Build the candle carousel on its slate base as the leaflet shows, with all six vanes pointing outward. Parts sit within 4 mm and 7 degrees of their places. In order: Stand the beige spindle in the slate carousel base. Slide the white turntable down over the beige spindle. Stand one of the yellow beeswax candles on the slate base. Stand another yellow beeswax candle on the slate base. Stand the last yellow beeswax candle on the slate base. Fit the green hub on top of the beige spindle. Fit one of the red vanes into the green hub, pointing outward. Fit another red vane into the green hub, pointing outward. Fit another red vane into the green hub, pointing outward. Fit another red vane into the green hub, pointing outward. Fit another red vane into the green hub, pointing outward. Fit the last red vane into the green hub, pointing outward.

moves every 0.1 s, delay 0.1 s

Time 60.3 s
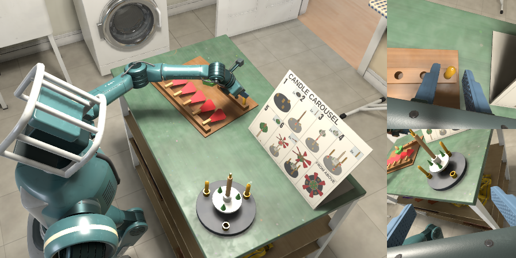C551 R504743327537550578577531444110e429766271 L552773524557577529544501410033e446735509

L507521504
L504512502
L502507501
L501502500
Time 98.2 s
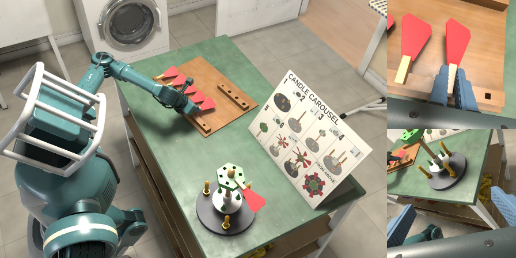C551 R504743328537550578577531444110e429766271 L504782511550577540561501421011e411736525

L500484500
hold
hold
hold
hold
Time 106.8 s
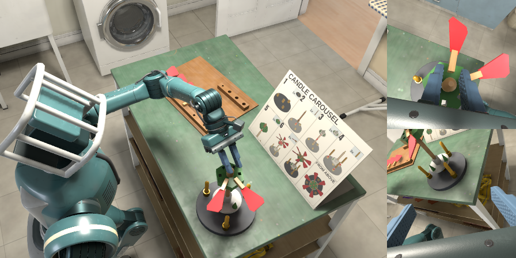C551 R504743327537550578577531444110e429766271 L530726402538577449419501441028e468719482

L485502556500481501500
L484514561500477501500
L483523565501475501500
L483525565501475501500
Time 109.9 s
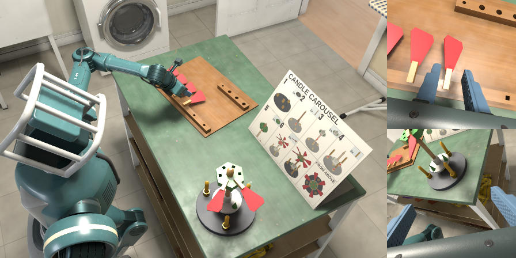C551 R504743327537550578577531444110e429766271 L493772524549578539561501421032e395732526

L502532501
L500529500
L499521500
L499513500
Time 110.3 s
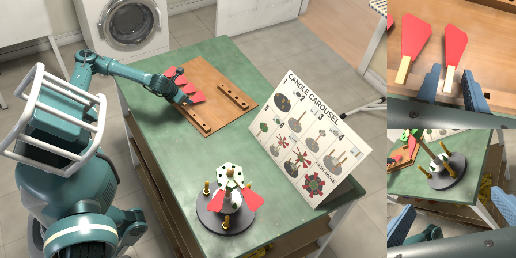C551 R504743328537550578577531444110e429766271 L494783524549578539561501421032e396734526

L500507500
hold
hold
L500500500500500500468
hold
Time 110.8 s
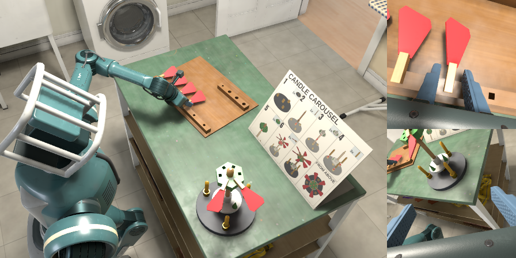C551 R504743327537550578577531444110e429766271 L494786524549578539561501421032e396735526

hold
hold
hold
hold
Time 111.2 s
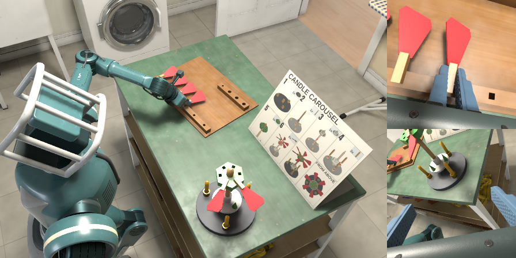C551 R504743328537550578577531444110e429766271 L494786524549578539561501421011e396735526

L500499500
L500497500500500499500
L500495500501500498500
L500491500
L500487500501500499500
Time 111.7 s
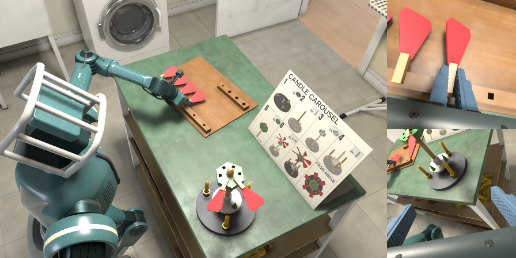C551 R504743328537550578577531444110e429766271 L493785524550577539561501421011e395735526

L500482500
L500479500
L500485500
hold
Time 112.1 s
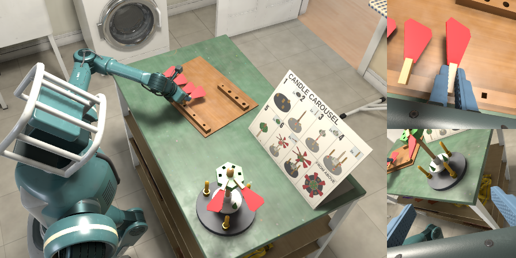C551 R504743327537550578577531444110e429766271 L493778524551577540561501421011e395733526

hold
hold
L502486496
L505473491500501500500
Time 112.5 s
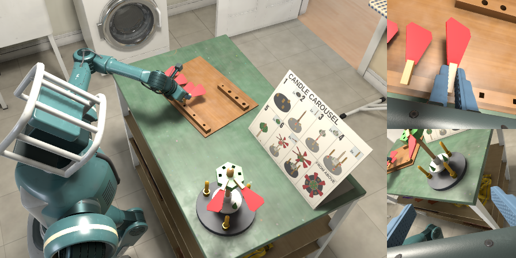C551 R504743328537550578577531444110e429766271 L493777524550577540561501421011e395733526

L509468483500502500500
L513472474500503500500
L520473463500504500500
L524472456500505500500e543498496
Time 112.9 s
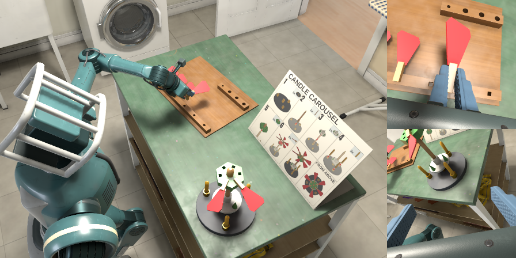C551 R504743328537550578577531444110e429766271 L498764516552577538558500419011e400733526

L527469450500506500500
L528467448501507500500
L529466445500507500500
L529467445500506500500
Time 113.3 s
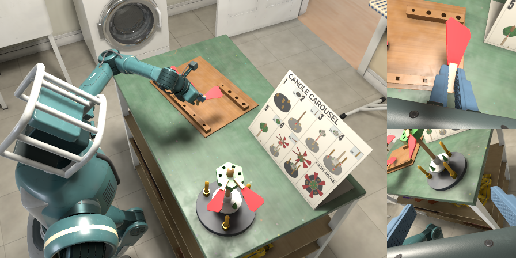C551 R504743328537550578577531444110e429766271 L509751495555577533551501414011e421731523

L528467446500506499500
L528468445500507499500
L527468444500507499500
L526469444500507500500
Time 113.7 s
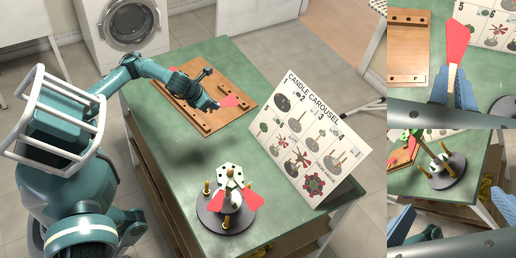C551 R504743328537550578577530444110e429766271 L521737472558577528543500410011e443726512

L526470443500507500500
L525471442500508499500
L524473440500508499500
L522474438500508499500
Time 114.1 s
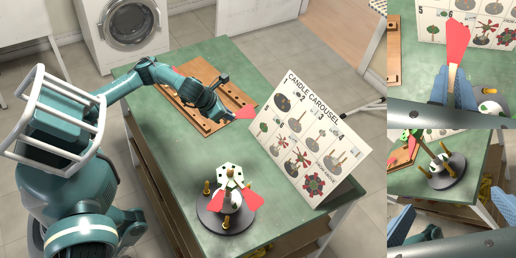C551 R504743328537550578577531444110e429766271 L533724445561577521532501405011e463715490

L520477436500508499500
L516481435500509499500
L510489433500509499500
L503497433500510499500
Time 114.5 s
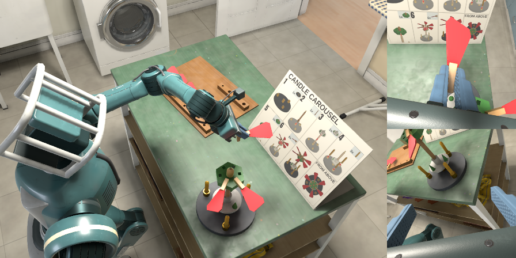C551 R504743328537550578577531444110e429766271 L540716422563577515522501402011e469708473

L492510441500509499500
L483521453499508499500
L481524470499505500500
L483521483500503500500
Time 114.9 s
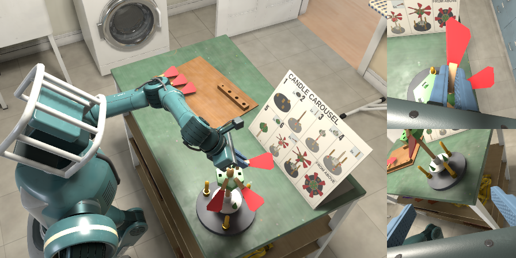C551 R504743327537550578577531444110e429766271 L536721399565576507510501401011e472708459

L490512493500502501500
hold
hold
L500500500
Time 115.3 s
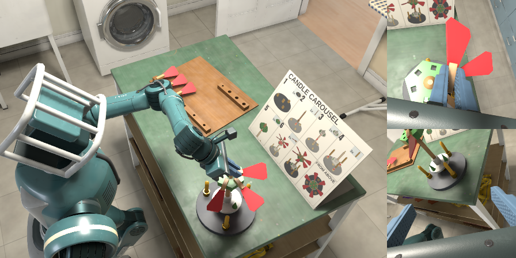C551 R504743328537550578577531444110e429766271 L533725396564576506508501400011e473711458

L501500501
L507500507501500500500
L515501513502499499500
L518506516502499499500
L516511515502499499500
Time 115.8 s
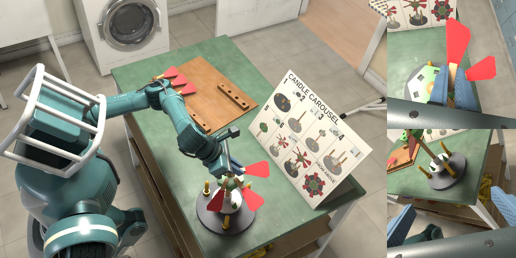C551 R504743327537550578577531444110e429766271 L536726399565576507508502400011e473711459

L511512511502500500500
L506509506
L503506503
L501506501
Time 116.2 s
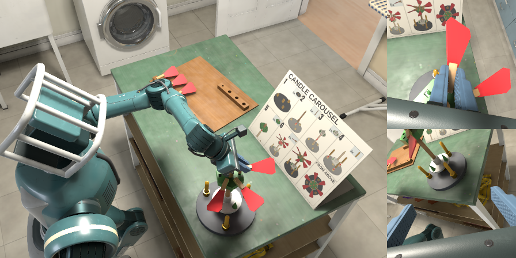C551 R504743328537550578577531444110e429766271 L540730403565576509509504400011e473713462

L500507500
L500507500
L500507500
L500506500
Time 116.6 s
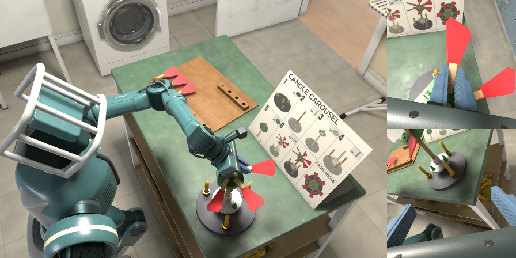C551 R504743327537550578577531444110e429766271 L541733404565576509509505400011e473714462

L500504500
hold
hold
hold
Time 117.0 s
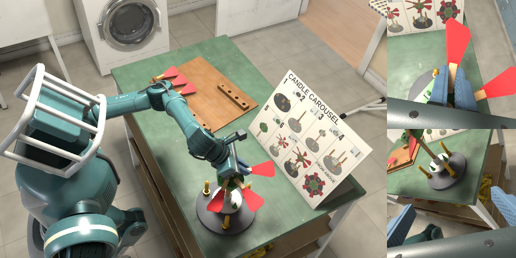C551 R504743327537550578577531444110e429766271 L541734404565576509509504400011e473715463

L500504500
L500507500
L500508501
L500505500
L500503498499505500500
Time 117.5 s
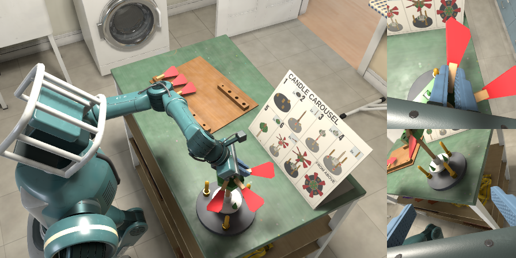C551 R504743327537550578577531444110e429766271 L541737404565576509509505401011e473717463

L500502495499510500500
L500502494498516501500
L500502493498520501500
L499501491498523501500
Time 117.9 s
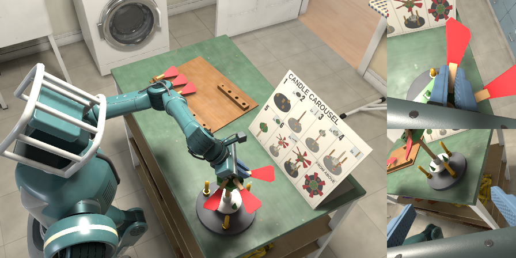C551 R504743327537550578577531444110e429766271 L541737402565576500496503400011e473718466

L498501490499525501500
L497501489499527500500
L495501489500528500500
L494501490500527500500
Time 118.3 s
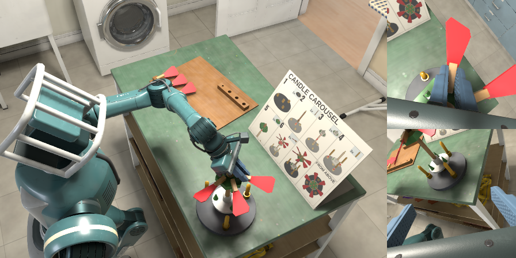C551 R504743327537550578577531444110e429766271 L540737398560577477463501407011e472722472

L494501490500527500500
L494501492500525501500
L494501493500522501500
L494501495500517500500
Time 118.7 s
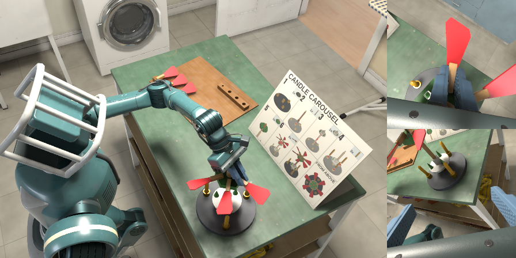C551 R504743327537550578577531444110e429766271 L537737394547577457431502428011e471725474

L495501496500514500500
L497501498500508500500
L499501499499503500513
hold
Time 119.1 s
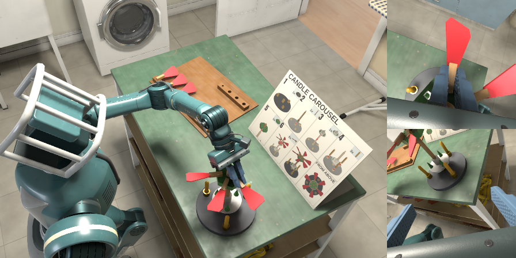C551 R504743328537550578577531444110e429766271 L535737393537577448418501443011e472727473

L501500500
hold
hold
hold
L498496503
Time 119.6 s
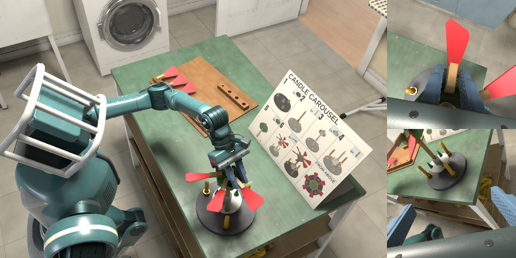C551 R504743327537550578577531444110e429766271 L536737393537577448418501443024e471727474

L496492506
L493486510
L491481513501500500500
L487475520501498500500
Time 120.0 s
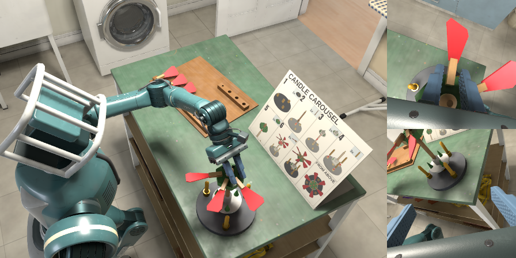C551 R504743328537550578577531444110e429766271 L533733396537577448418501443024e471726475

L485473529500496500508
L483477539500492500500
L482486546500488501500
L482499555500483501500
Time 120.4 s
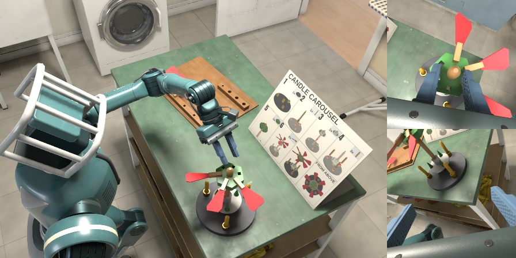C551 R504743327537550578577531444110e429766271 L527723409542577451423501436032e467721484

L481511561500479501500
L480519565500477501500
L479522566500477501500
L480523565500478501500
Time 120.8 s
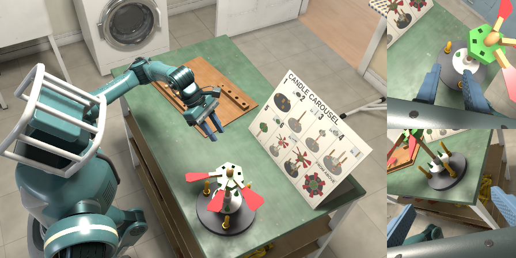C551 R504743328537550578577531444110e429766271 L518728434554577465445501416032e454724503

L480525565500478501500
L479526565501477501500
L479525565501477501500
L479525565500478501500
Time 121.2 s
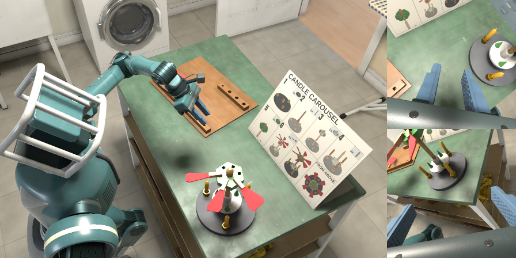C551 R504743328537550578577531444110e429766271 L510738461562577484475500403032e434730517

L479525564500478501500
L478526565500478501500
L477527564500478501500
L477527565500478501500
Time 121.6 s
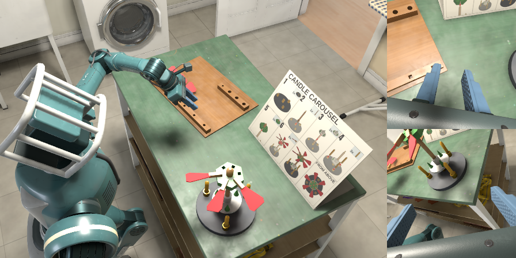C551 R504743327537550578577531444110e429766271 L500748488563578504506500400032e411733525

L478526564501478501500
L478526565501477501500
L477526562500478500500
L478526560500479500500
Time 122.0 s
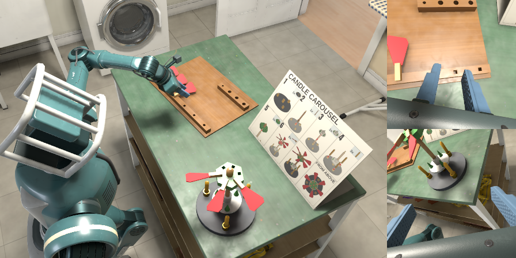C551 R504743327537550578577531444110e429766271 L491760514558578524537500407032e392731526

L480523553500482500500
L484518542500485501500
L488512530500489501500
L494506516
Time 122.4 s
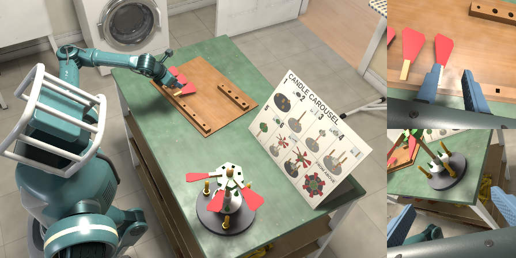C551 R504743328537550578577531444110e429766271 L483768535550578536558500419032e381728524

L498502506501498500500
L500500500
hold
L501502500
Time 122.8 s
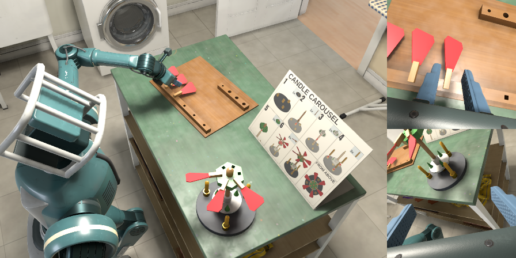C551 R504743327537550578577531444110e429766271 L482769537549578539561501421032e380727524

L502509500
L503518501
L503528501
L503532501
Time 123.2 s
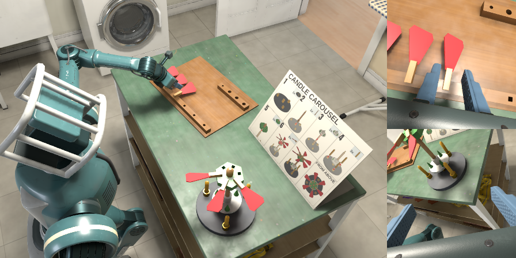C551 R504743327537550578577531444110e429766271 L483774538549578539561501421032e381728524

L501529500
L500522499
L500512499
L500506500
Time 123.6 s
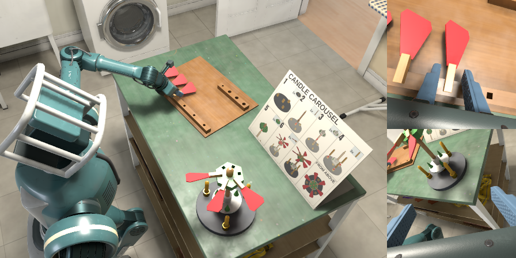C551 R504743328537550578577531444110e429766271 L483785538549578539561501421032e383730525

hold
hold
hold
L500500500500500500468
hold
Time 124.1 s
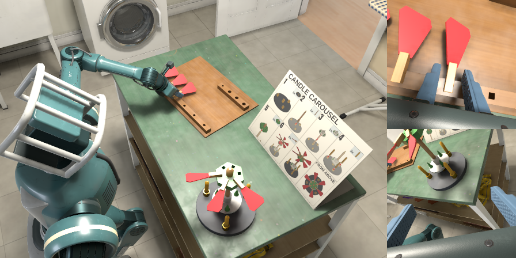C551 R504743327537550578577531444110e429766271 L483786538549578539561501421032e383730525

hold
hold
hold
hold
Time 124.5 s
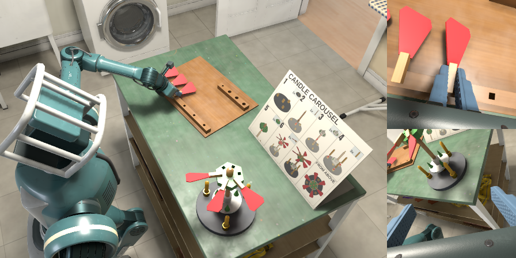C551 R504743328537550578577531444110e429766271 L483786538549578539561501421011e383730525

L500499499500500499500
L500496499501500498500
L500493499501500498500
L500489499
L500484500
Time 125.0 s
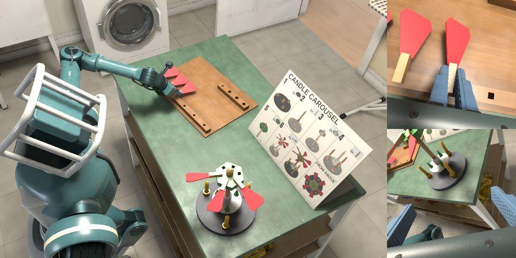C551 R504743328537550578577531444110e429766271 L483785538550577540561501421011e382730525

L500479500
L500481500
L500490500
hold
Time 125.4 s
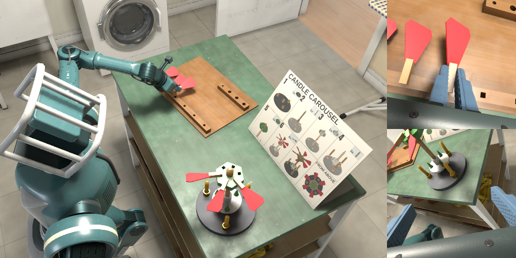C551 R504743327537550578577531444110e429766271 L483777537551577540561501421011e381728524

hold
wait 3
L500501501
hold
hold
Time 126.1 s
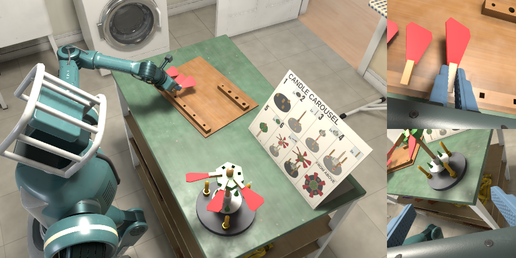C551 R504743327537550578577531444110e429766271 L483777538550577540561501421011e381728524

hold
L502486496
L504472491500501500500
L509468483501502500500
L514474475501503500500
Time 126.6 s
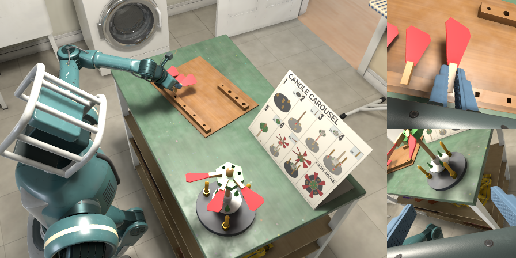C551 R504743327537550578577531444110e429766271 L484770535551577539560501420011e383729525

L521475464500504500500e529508505
L525473455500505500500e541509503
L528471449500506500500e550509501
L530471446500506500500e556508498
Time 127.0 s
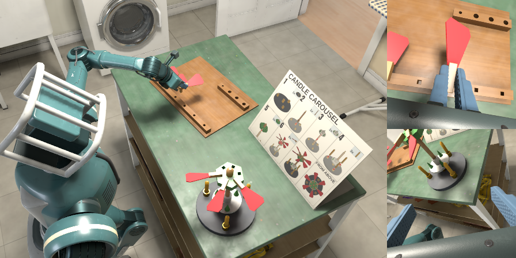C551 R504743327537550578577531444110e429766271 L493759520553577536556501417011e398732526

L531469445500506500500
L531468445500506500500
L530470446500506499500
L530469445500506499500
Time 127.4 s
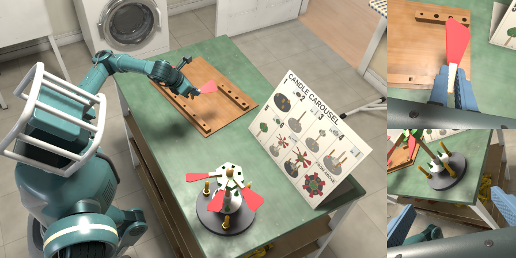C551 R504743328537550578577531444110e429766271 L504748500556577532549501413011e418733523

L530470444500506500500
L529471444500506500500e553480470
L529471443500507499500e545468467
L528471442500507499500e538463466
